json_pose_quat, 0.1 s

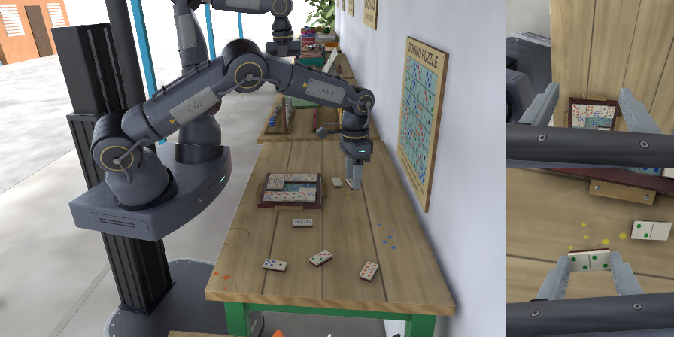R 556 114 52, 0 0 -100, -44 90 0, 46. L 297 359 281, 0 0 -100, 98 20 0, 70. Base. Camera 660 -826 518, -36 84 -41, 93 36 -8
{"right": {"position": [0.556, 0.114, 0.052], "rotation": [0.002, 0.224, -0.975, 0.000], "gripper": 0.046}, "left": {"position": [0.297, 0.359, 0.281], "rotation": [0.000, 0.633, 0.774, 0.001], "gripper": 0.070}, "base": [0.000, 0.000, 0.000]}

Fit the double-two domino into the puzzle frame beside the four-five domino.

{"right": {"position": [0.514, 0.105, 0.061], "rotation": [0.003, 0.345, -0.938, 0.000], "gripper": 0.036}}
